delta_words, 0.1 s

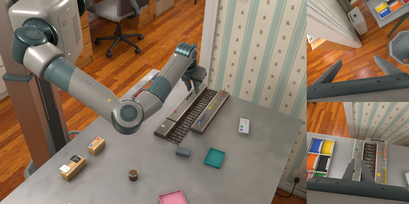R 178 840 1126, 21 91 35, 85 0 -53, 26. L -28 664 1644, 38 92 -5, -73 27 -62, 128. Base. Camera 900, 0 63 78, 100 0 0

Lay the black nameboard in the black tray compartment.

R down 2 tipaway 0 L right 0 tipaway 0 B500500500
